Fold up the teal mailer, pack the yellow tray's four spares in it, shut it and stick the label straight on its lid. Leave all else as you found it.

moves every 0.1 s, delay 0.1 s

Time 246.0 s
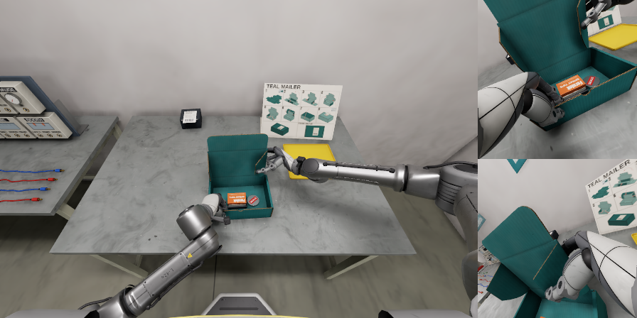C549 R521649376408538495495500600066t511507634i525589636m507589635r489544573e624586303 L486678334526596503504502400000t518456633i526443634m507443634r489443631e415644243 E500549

R507499495 Lt504468484
R509500494 Lt504468484
R512501495 Lt504468484
R516504496t500499500 Lt504468484
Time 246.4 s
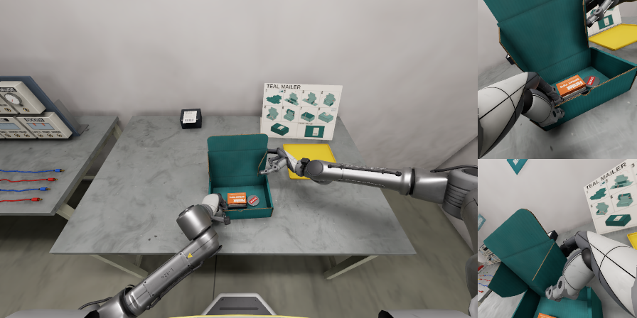C549 R525649374408538495495500600065t512507634i525589636m507589635r489544572e628588298 L486678334526596503504502400000t518456633i526443634m507443634r489443631e415644243 E500549

R522507498t500502500i500499500m500499500 Lt504468484
R533506499500497498500t501506500i500496500m500495500e504549451 Lt504468484
R545502498501494495500e504536457 Lt504468484
R549495493502492492500t501505500i500495500m500495500r500500499e511509471 Lt504468484
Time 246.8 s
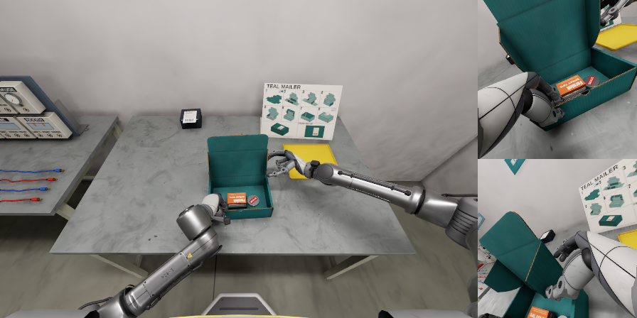C549 R537652374409540492492500600059t512511634i525586636m507586635r489544572e631602282 L486678334526596503504502400000t518456633i526443634m507443634r489443631e415644243 E500549

R548488488502490489500t501505500i500495500m500495500 Lt504468484
R540480486502491486500t501505500i500494500m500495500 Lt504468484
R531473487502493484500t501505500i500494500m500495500 Lt504468484
R516467492503495482500t501504500i500494500m500495500 Lt504468484
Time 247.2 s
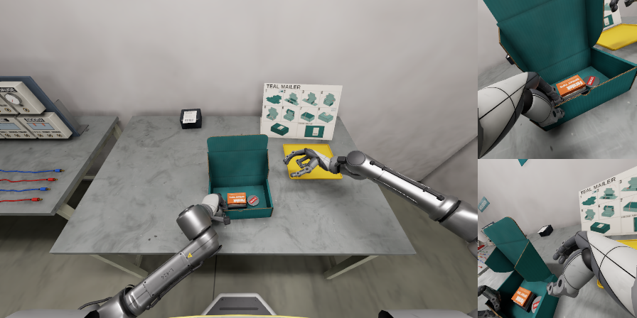C549 R557647368419556484480499598047t513517634i525580636m507580635r489544571e640591276 L486678334526596503504502400000t518456633i526443634m507443634r489443631e414644243 E500549

R502462497503498481500t501504500i500494500m500495500 Lt504468484
R491459500504501481500t501504500i500494500m500495500 Lt504468484
R486458500504502482500t501504500i500494499m500495500 Lt504468484
R482460501504502482500t501504500i500494499m500495500 Lt504468484
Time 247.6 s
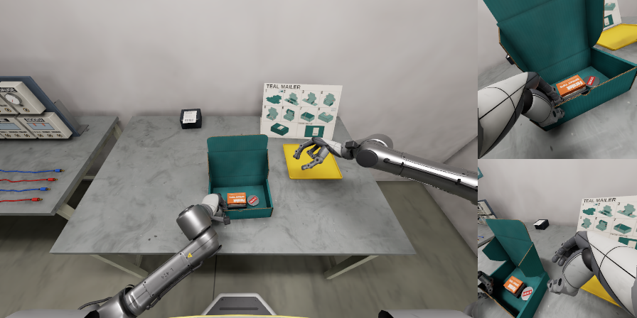C549 R558632367438577486478501598035t514522634i525572636m507573635r489544571e646573280 L486678334526596503504502400000t518456633i526443634m507443634r489443631e415644243 E500549

R479462504504503482500t501504500i500495500m500495500 Lt504468484
R472465506504504482500t501504500i500496500m500495500 Lt504468484
R464468507503505482500t501504500i500496500m500495500 Lt504468484
R457472508503506482500t501504500i500495500m500495500 Lt504468484
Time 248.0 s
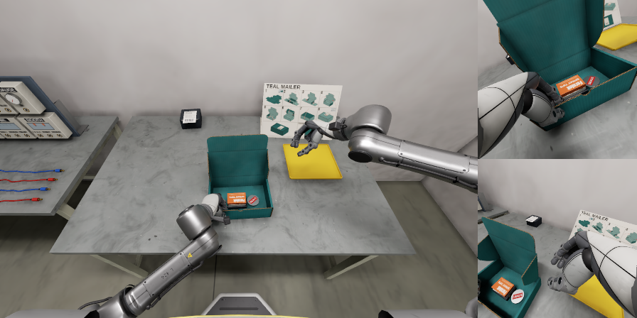C549 R550617369460591493484500599024t515526634i525566635m507567635r489544571e640572291 L486678334526596503504502400000t518456633i526443634m507443634r489443631e414644243 E500549

R452474508502506482500t501504500m500495500 Lt504468484
R448477508502505482500t501504500i500496500m500495500 Lt504468484
R445481509502504483500t501504501 Lt504468484
R444489508501503486500t501504501e438491551 Lt504468484
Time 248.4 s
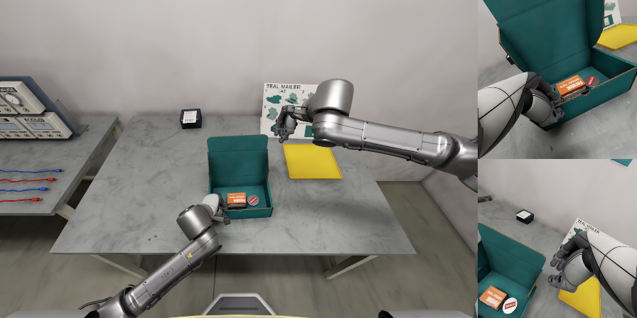C549 R531607373483599499493500600014t515531634i525561635m507561635r489544571e619570314 L486678334526596503504502400000t518456633i526443634m507443634r489443631e415644243 E500549

R442498507500502489500t501505500e437493543 Lt504468484
R442504506500500492500t501506500e438494535 Lt504468484
R444506506500500494500t501506500e442493528 Lt504468484
R461504504501500496500t500501500e460494517 Lt504468484
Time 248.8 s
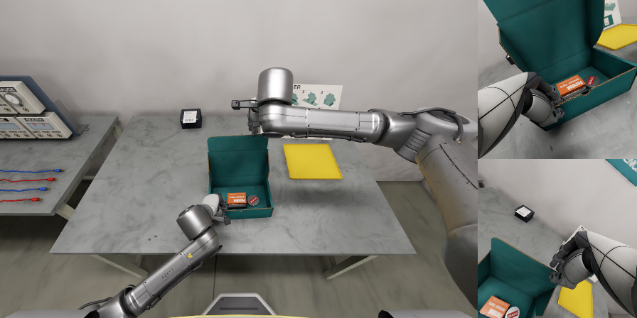C549 R508606376498600500495500600007t516537634i525560635m507560635r489544571e594567330 L486678334526596503504502400000t518456633i526443634m507443634r489443631e415644243 E500549

R483502501t500506498i500497499m500497499r500500499 Lt504468484
Rt500502500i501500500m500501500r500499500 Lt504468484
Rm500501500 Lt504468484
R501500500i500501501r500500501 Lt504468484
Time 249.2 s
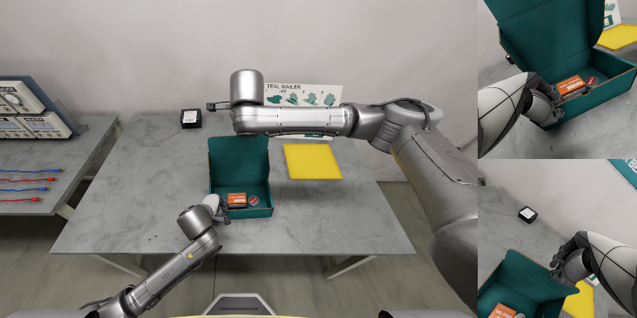C549 R501607377501600501495499600002t517541634i526559635m507559635r489543571e589566331 L486678334526596503504502400000t518456633i526443634m507443634r489443631e415644243 E500549

Lt504468484
Lt504468484
R500501500 Lt504468484
Lt504468484
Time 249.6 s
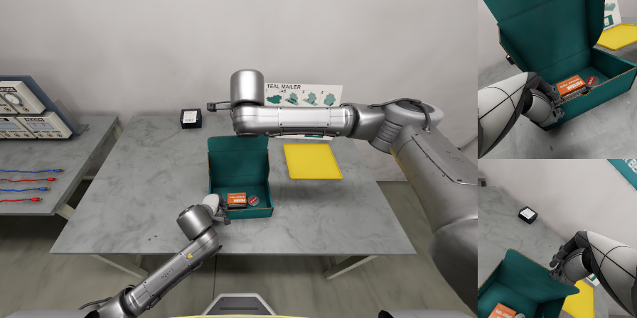C549 R501607377500600501495499600003t517541635i526560636m507560635r489544572e589567331 L486678334526596503504502400000t518456633i526443634m507443634r489443631e415644243 E500549

Lt504468484
Lt504468484
Lt504468484
Rt500503500i500496500m500498500 Lt504468484
Rt501505500i500495500m500495500 Lt504468484
Lt504468484
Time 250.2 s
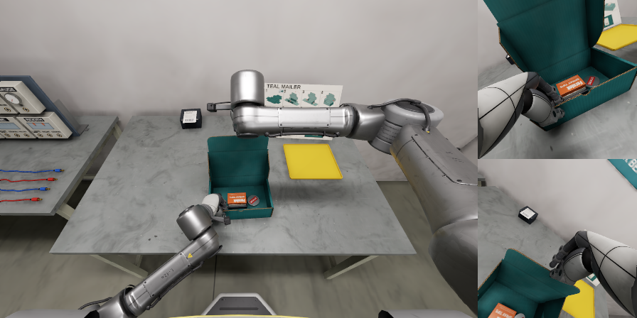C549 R501607377500600501495499600000t517543635i526557636m507558635r489544572e589567331 L486678334526596503504502400000t518456633i526443634m507443634r489443631e415644243 E500549

Rt501506498i499496498m500498499r500500499 Lt504468484
Rt502516494i498492496m499494496r500500497 Lt504468484
Rt503525489i497488494m499490494r500500497 Lt504468484
Rt502517494i498491497m500493497r500500497 Lt504468484
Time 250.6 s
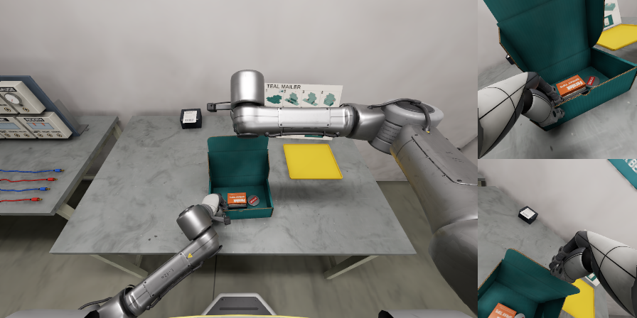C549 R501607377500600501495499600000t518548633i526556635m506553633r489544569e589567331 L486678334526596503504502400000t518456633i526443634m507443634r489443631e415644243 E500549

Rt500507498i498494498m500499500r500500497 Lt504468484
Rt500500499i499497499m500502501r500500497 Lt504468484
Rt500500499i499498499m500502501r500500497 Lt504468484
Ri499497499r500501498 Lt504468484
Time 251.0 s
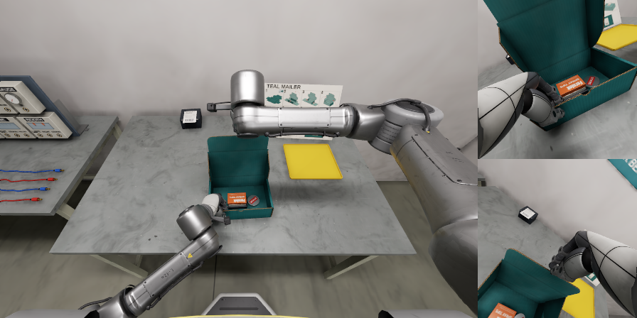C549 R501607377500600501495499600000t518547634i527556636m506554634r489544566e589567331 L486678334526596503504502400000t518456633i526443634m507443634r489443631e415644243 E500549

Lt504468484
Rr500501500 Lt504468484
Lt504468484
Lt504468484
R500503501499499500500 Lt504468484
R500508502499498500500 L500512498t504468484
R499511502 Lt504468484
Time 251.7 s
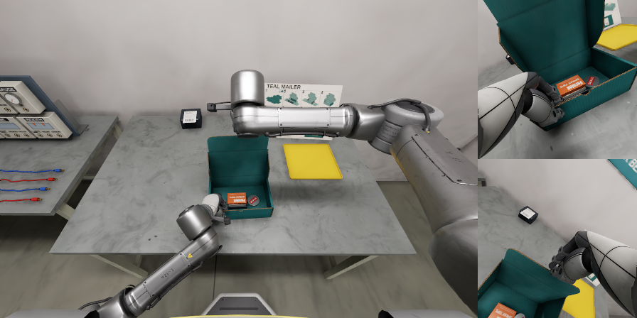C549 R501608377501600500494500600000t518546633i526556636m507554634r489545565e590567331 L486678334526596503504502400000t518456633i526443634m507443634r489443631e415644243 E500549

R499511500500499501500i499498499 Lt504468484r500504499
R500508494502500501500 Lt504468484
R501504486504500500500 Lt504468484
R502503480504500500500m500501501 Lt504468484r500504498
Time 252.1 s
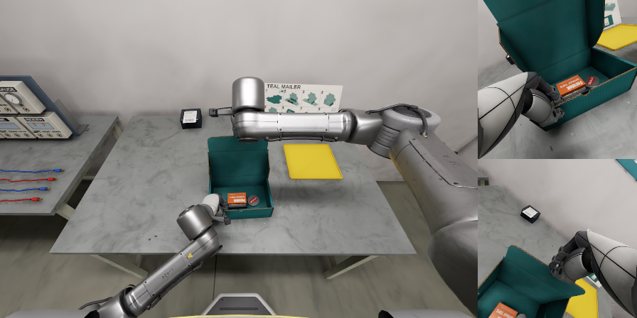C549 R501611376500600502493498600000t518546633i526556635m507553633r489545565e591570330 L486678334526596503504502400000t518456633i526443634m507443634r489443631e415644243 E500549

R502504479504500500500 Lt504468484
R502506483504500500500 Lt504468484
R501507487504500500500 Lt504468484
R501510490505500500500 Lt504468484
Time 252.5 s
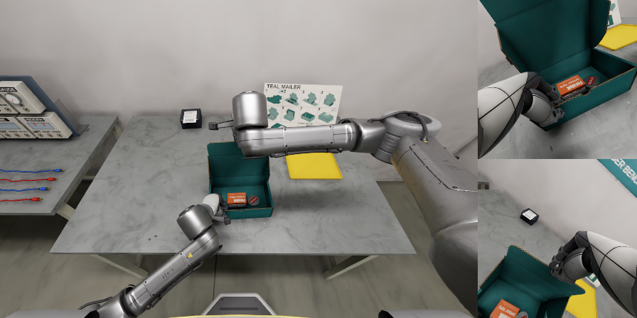C549 R502612369499600509493491599000t518546634i526556635m506553633r489545565e592574329 L486678334527596503504502400000t518456633i526443634m507443634r489443631e415644244 E500549

R501513490507500500500e503510496 Lt504468484
R501516489507500500500t501506498i499496499m500502501r500500501 Lt504468484
R502519488505500500500m500502502r500499502 Lt504469484
R502524487505500500500t501507498i499495499 Lt504469484i495516492
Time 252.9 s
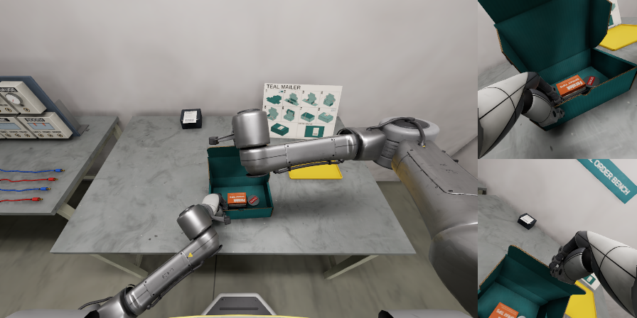C549 R502614365499598519493481598000t518545634i526555635m506551631r489545565e593577328 L486678335526596503504502400000t518456633i526443635m507443634r489443631e415644244 E500549

R502528486507500500500 Lt504469484
R501526489509500501500t501508499r500500501 Lt504469484r500504499
R501522494509500501500t501507498 L499512498t504469484i498517492
R500521498508500500500t501507498e500514494 Lt504469484
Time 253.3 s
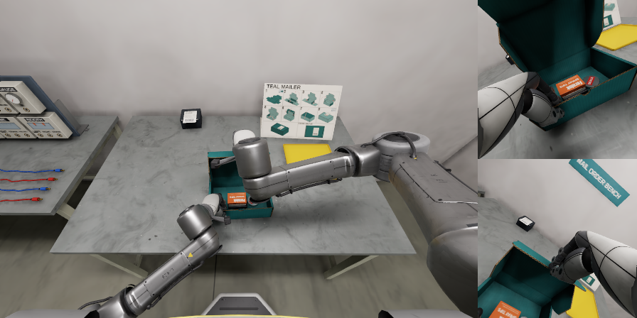C549 R502623360497595530494470595000t518546634i526555636m506552633r489544567e594586324 L486678334526596503504502400000t518455633i522442634m507443634r489443631e415644244 E500549

R500523501508500500500t501507498e500512495 Lt504469484
R500523504507500500500t501507498 Lt504469485
R500523505505500500500t501507498 Lt504469485
R500517504503500500500t500505498i498497498 Lt504469485
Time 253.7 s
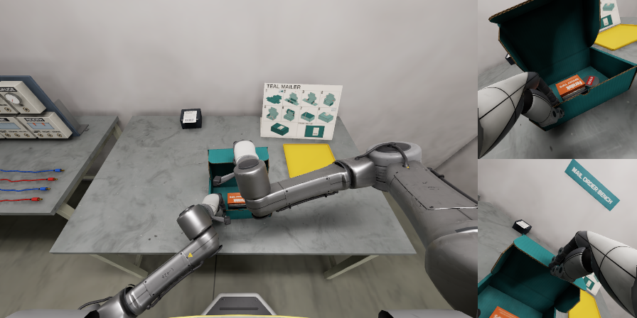C549 R502631361497592540494460591000t518546634i526555636m506553634r489544567e593591322 L486678334526596503504502400000t518455633i519443634m507442634r489443631e415644244 E500549

R500509502t500506498r500500501 Lt504469485
Rt501507497i498496498 Lt504469484
Rt501511496i498493498m500498499r500500499 Lt504469484
R500501501500500500500t501512496m500497499 Lt504469485
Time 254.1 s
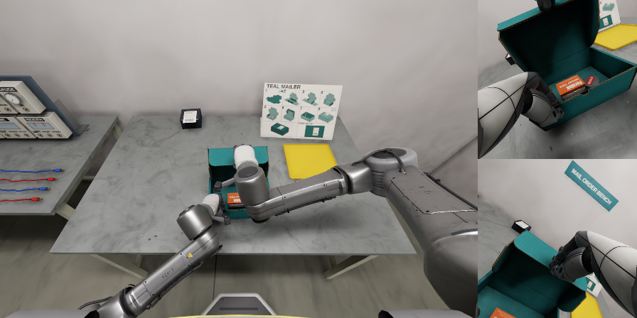C549 R502634362497591542494458591000t518547634i526556636m506553634r489544568e593592321 L486678334526596503504502400000t518455633i519443634m507442634r489443631e415644244 E500549

Rt501513495i498492497m500497498 Lt504469485
Rt501512496r500500499 Lt504469485
Rt500506498i499495498m500501500r500500497 Lt503472487m499508497
R500493499497500500500t500503499i499497499m500502501 L499509498t501487495i502508497m500503499r500502499
R500482496494500500500t501514494i497491496m500496498r500501499e501487506 L499505498t500501500i500499500m501500500r500499500
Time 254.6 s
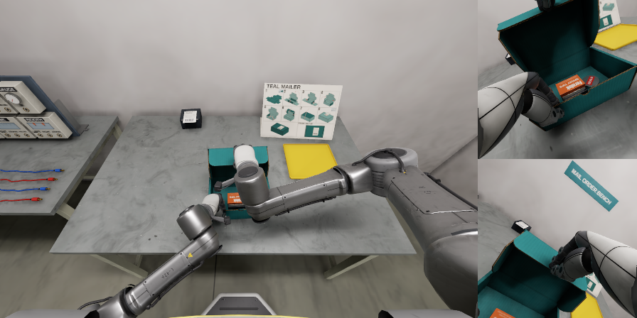C549 R502634362497591542494458591000t518547634i526556636m506553634r489544565e594592321 L486678334526596503504502400000t518455633i519442634m506442634r489443631e415644244 E500549

R500474494491500499500t501516494e501481509 L499504498m501500500
R500471493489500499500t502518492i497489495m500494497e500480509 Li499499500m500500499r500499500
R500468500486500499500t502520491i497488495m499494497r500500499e501475510 Lt500500499m500499500r500499500
R501464510484500500500t501516493i497488496m499495498e503468511 Lt500502500i499497500m500498500r500497500
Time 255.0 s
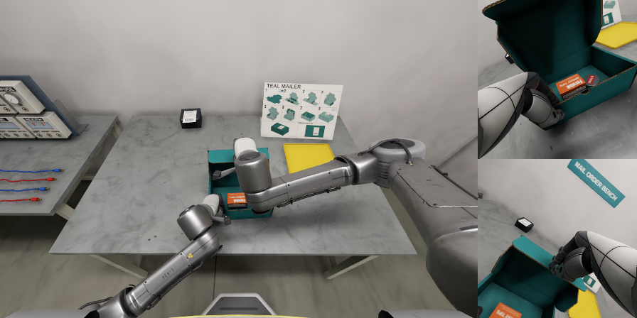C549 R503623358497596528493472596000t518549633i526556636m507552633r489545565e594583324 L486678333526597502504501400001t517458633i519441634m507441634r489441631e415644242 E500549

R504473521484500505500t501517493 Lt499507500i500493500m500494500r500493500
R507488527485499510500t501516493i496488495 L500499499t498511501i501489501m500491501r500488500
R511501531487499513500t501514494i497490495m500497498 L498485497505499500500t498513500i503486501m500491500r500488500
R513506532489500515500t501513494i497490496r500500501 L496466494512499501500t498512500i503486501m500490500r500487500
